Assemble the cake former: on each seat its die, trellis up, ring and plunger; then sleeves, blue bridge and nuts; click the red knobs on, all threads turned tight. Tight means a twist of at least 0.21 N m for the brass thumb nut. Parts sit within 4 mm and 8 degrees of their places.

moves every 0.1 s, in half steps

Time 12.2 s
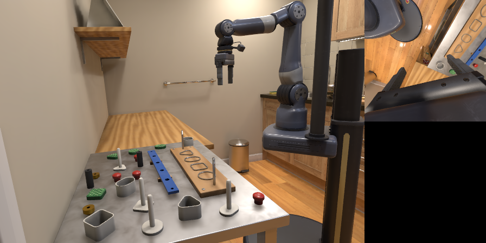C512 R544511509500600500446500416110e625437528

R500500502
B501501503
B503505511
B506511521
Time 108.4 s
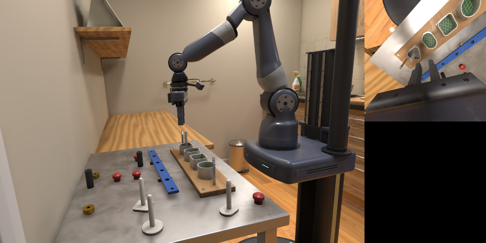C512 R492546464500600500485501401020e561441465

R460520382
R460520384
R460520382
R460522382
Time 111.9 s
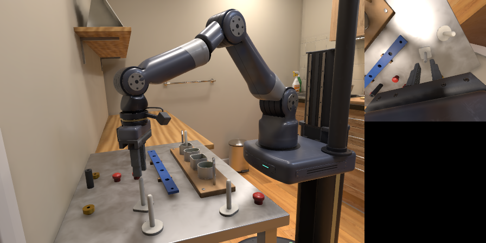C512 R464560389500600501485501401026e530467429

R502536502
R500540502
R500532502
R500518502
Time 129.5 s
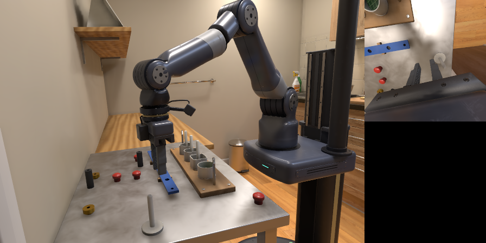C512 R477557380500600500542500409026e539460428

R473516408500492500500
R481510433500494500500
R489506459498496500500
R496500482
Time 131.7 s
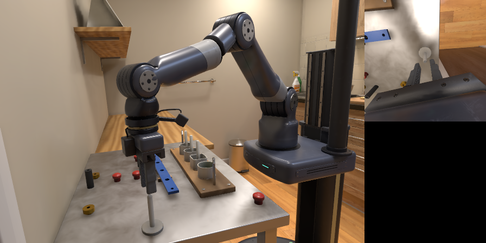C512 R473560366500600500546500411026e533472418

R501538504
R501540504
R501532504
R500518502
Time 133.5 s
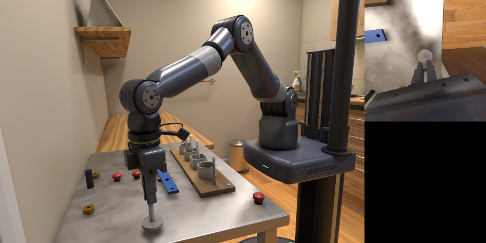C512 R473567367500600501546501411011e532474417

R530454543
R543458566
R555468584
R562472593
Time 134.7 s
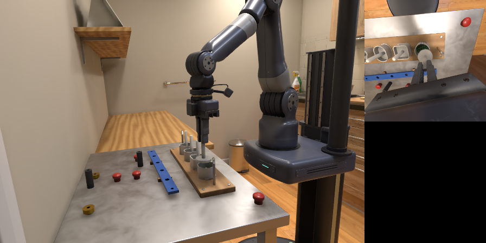C512 R510550420499600500546500411011e566440453

R518504527
R506504511
hold
hold
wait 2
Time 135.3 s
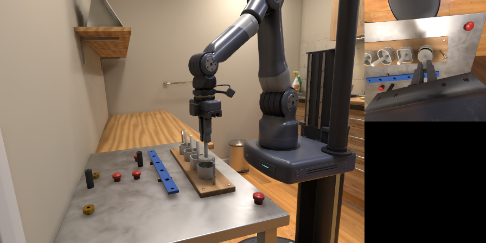C512 R511551422500600501546501411011e568439454

hold
R498500500
hold
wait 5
R500508500
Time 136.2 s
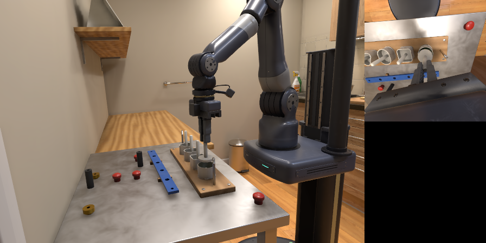C512 R511551421500600501546501411011e568440454

R502518500
R502522500
R500522502
R498524502
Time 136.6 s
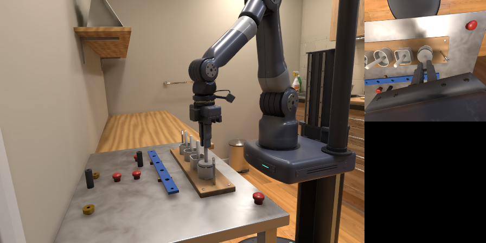C512 R511555421500600501546501411011e565440452

R500528502
R500528500
R500522500
R500512502
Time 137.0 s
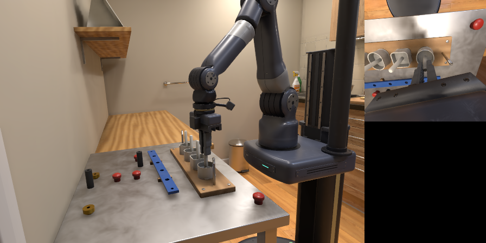C512 R511561421500600501546501411011e562442450

hold
hold
R500500502500500500510
hold
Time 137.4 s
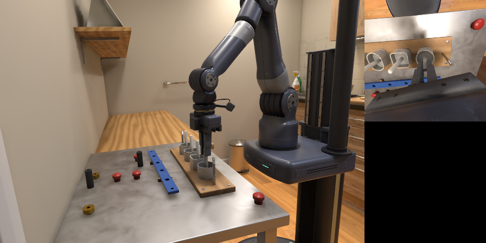C512 R511561421500600500546500411011e561442450

hold
hold
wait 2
R500486502
R500468502
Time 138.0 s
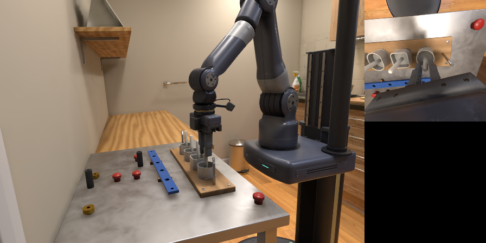C512 R511561421500600500546500411021e562442450

R498444502
R493432506500502500500
R475444518500506500500
R454468531500508500500
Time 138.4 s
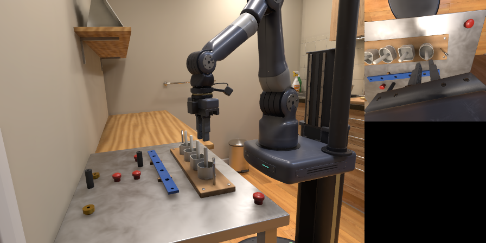C512 R509548423500600500544500410021e568439455

R428498545500514500500
R412520556500518500516
R403530562500518500500
R402532565500518500500
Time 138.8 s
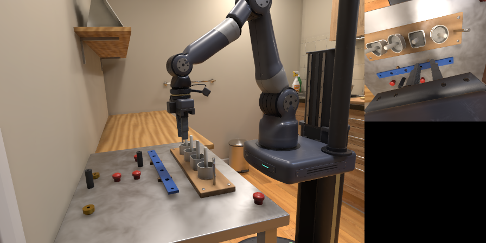C512 R491550434500600500533500406032e556443455

R401532563500520500500
R401532563500520502500
R403532562500518502500
R403532562500518502500
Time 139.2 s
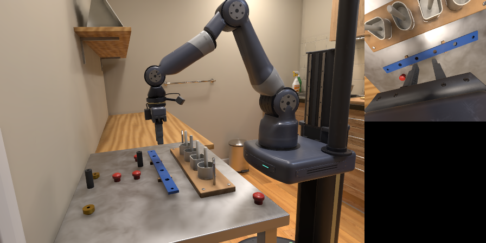C512 R470557448500600500519499402037e538451458

R407532560500518502500
R416528553502518502500
R437522541502512500500
R459512526500508502500
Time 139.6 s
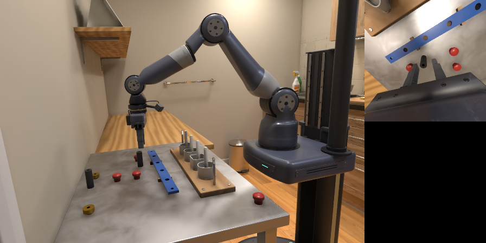C512 R452563459501600500507500400037e524462462

R480506513
hold
hold
R502498502500500500500
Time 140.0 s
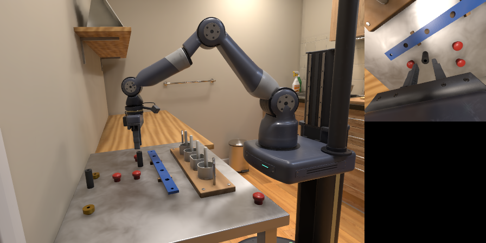C512 R449564461500600500506500400037e522464462

hold
hold
R502498500
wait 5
R504498499
hold
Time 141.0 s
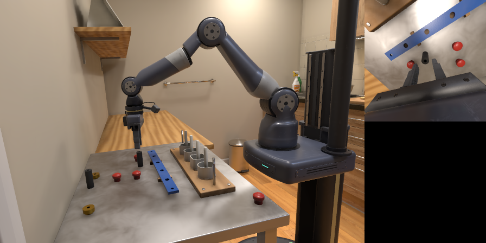C512 R450564461500600500506500400037e522463462

hold
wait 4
R502512502
R502528502
R502538502
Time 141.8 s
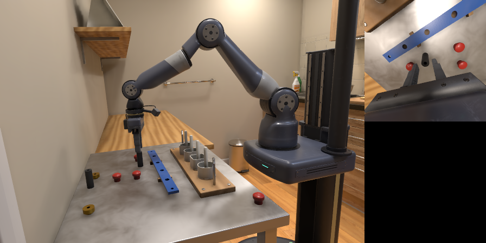C512 R450568461500600500506500400037e521465462

R500542502
R500534502
R502522502
hold
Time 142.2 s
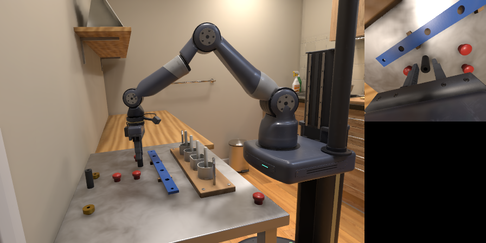C512 R450575461500600500506500400037e519468462

R502502502
hold
R502498500500500500463
R502498500
hold
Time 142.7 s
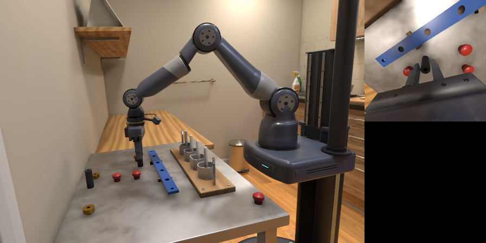C512 R450575461500600500506500400030e518468462

hold
hold
hold
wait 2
R502484502
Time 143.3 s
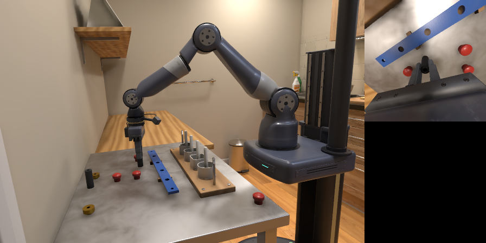C512 R450575461500600500506500400019e518468462

R505468503
R517448513500502500500
R534436525500506500500
R557434545500508500500
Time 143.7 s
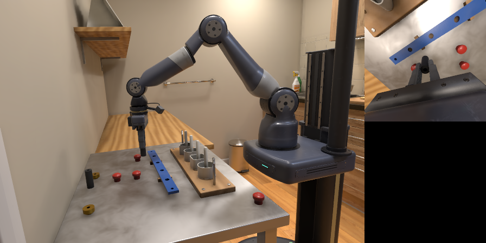C512 R455563465500600500503500400019e525461464

R577442559500510500500
R586448567500512498500
R591450570500512498500
R591450570500512500500
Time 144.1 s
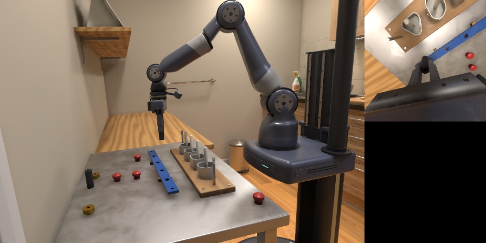C512 R471554477500600500495500400019e542449469

R589452568500512500500
R584460563502512498500
R572470556502510498500
R549484538502508498500
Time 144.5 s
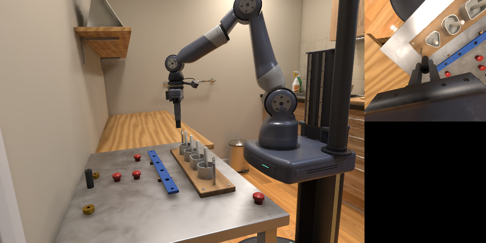C512 R490544491500600500486500401019e558442472

R529496522
R512502510
hold
hold
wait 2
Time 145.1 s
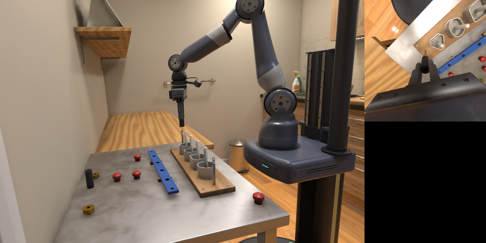C512 R493545493501600500485500401019e561441473

R500500500
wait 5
R498508500
R498518500498500502500
R500522500
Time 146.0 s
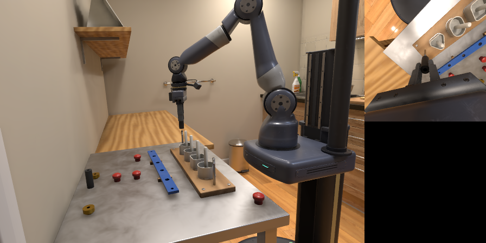C512 R492547493500600500485500401019e560441473

R502520500
R500516500
R500512500
R500506502
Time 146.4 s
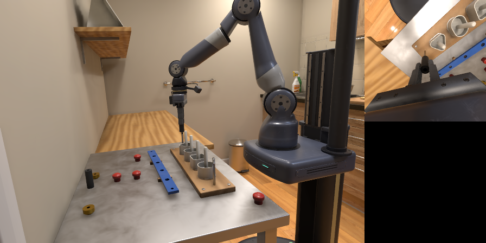C512 R493551493500600500485500401019e558442474

hold
R500500500
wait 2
R500504500
R500510500
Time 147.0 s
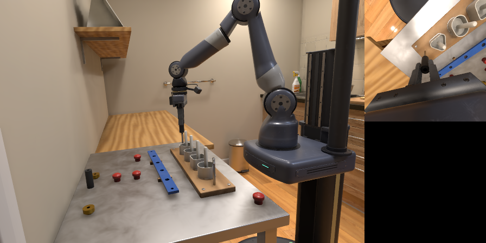C512 R493552493500600500485500401019e557442474

R500516500
R500518500
R500516500
R500514500
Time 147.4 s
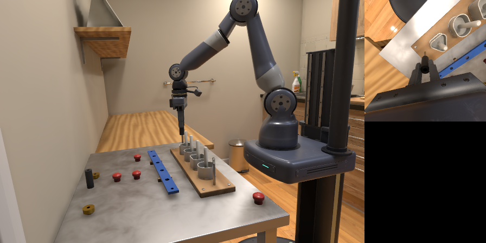C512 R493554493500600500485500401019e556443474

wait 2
R500508500
R500504500
R502504502
R504504499
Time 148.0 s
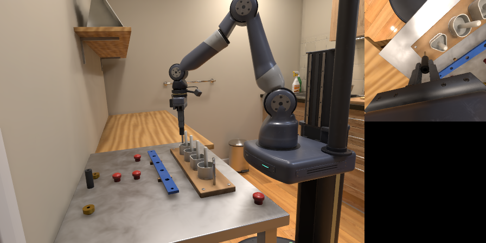C512 R493554493500600499485499401019e556443474

hold
R502504498
R500504498
R498504498
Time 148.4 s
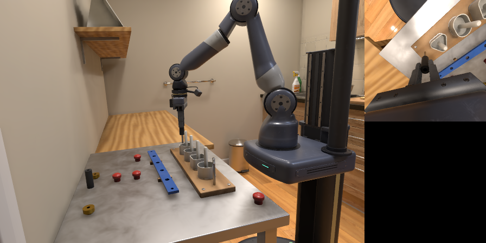C512 R493554493500600500485500401019e556443474

R498504500500500500500
hold
R498504502
R499504504
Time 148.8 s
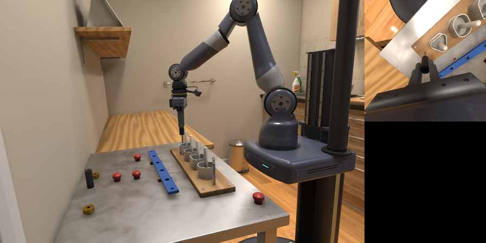C512 R492554493500600500485500401019e555443474

R501504504
R503504503
R502504502
R504504499
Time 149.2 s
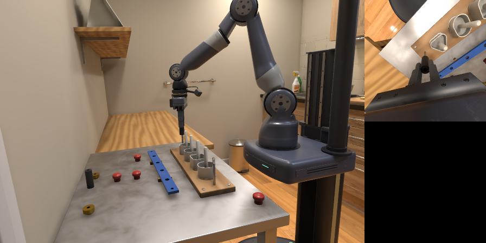C512 R493554493500600500485500401019e556443474

R502504500
R500504500
hold
hold
R500508500
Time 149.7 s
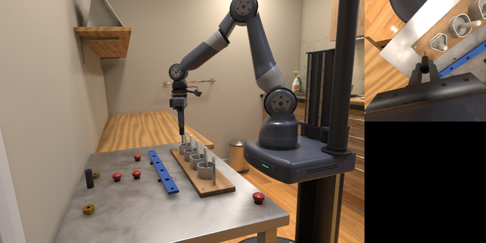C512 R493554493500600500485500401019e556443474

R500514500
hold
hold
hold
hold
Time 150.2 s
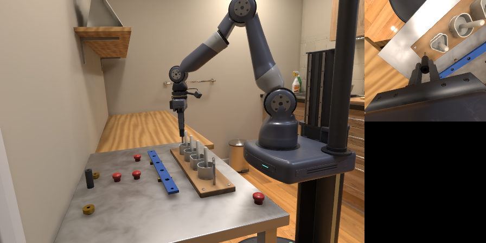C512 R493556493500600500485500401019e555443474

R500510502
R500526502
R500540500
R500546500
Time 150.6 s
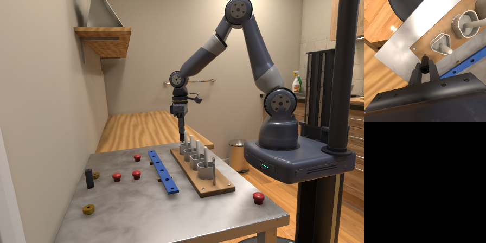C512 R493561493500600500485500401019e551445475

R500548500
R500544500
R500528500
R500516500
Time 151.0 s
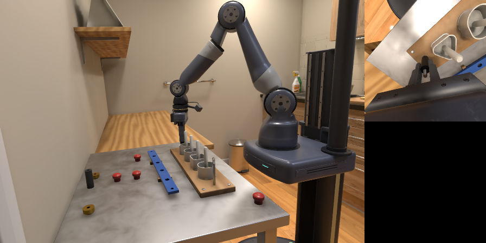C512 R493570493500600500485500401019e545448477

R500506500
hold
hold
R500500502500500500511
hold
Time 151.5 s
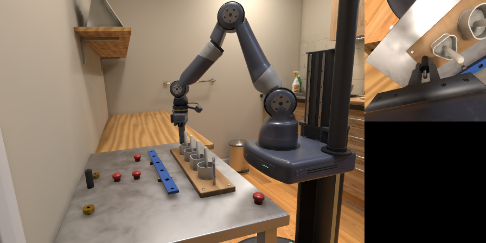C512 R492571493500600500485500401023e545448477

hold
hold
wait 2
R502486500
R502468500
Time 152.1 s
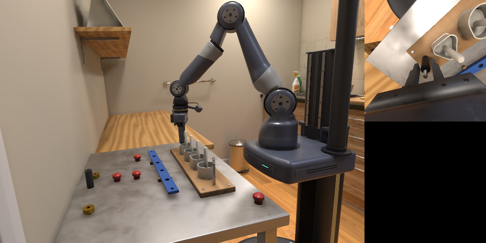C512 R492570493500600500485500401030e546448477

R500442500
R500424498
R495416495
R487424487500498500500
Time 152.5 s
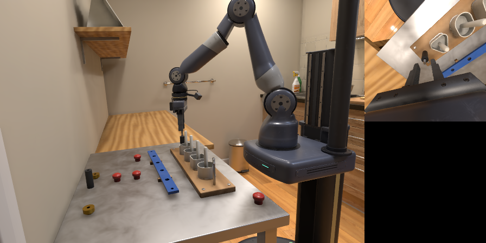C512 R492555492500600500485500401030e555443474

R464448469500494502500
R446478449501490504506
R428502432499488506500
R417514422499488506500
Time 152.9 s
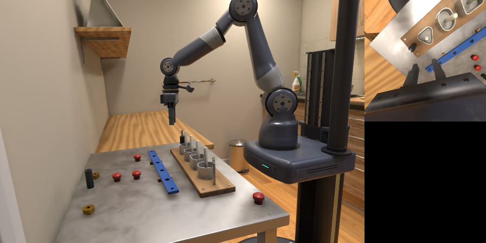C512 R481548482497600500491500400036e552444470

R415520421499488506500
R414520419500486508500
R412520419500486508500
R412522419498486509500
